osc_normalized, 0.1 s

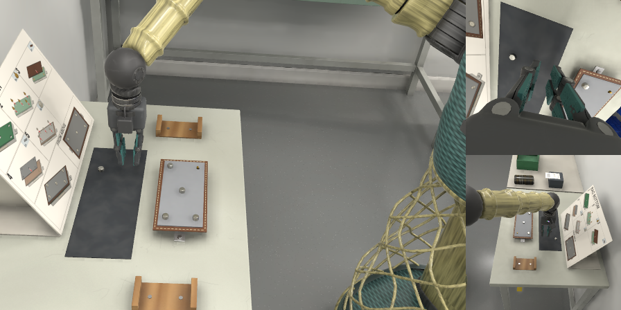R 828 -406 65, 0 1 -100, -90 43 1, 23. Base. Camera 1141 586 918, -40 -66 -63, -89 45 9

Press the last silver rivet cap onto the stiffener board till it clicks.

[0.094, -0.053, -0.024, 0.000, 0.000, 0.000, 0.60, 0.000, 0.000, 0.000]
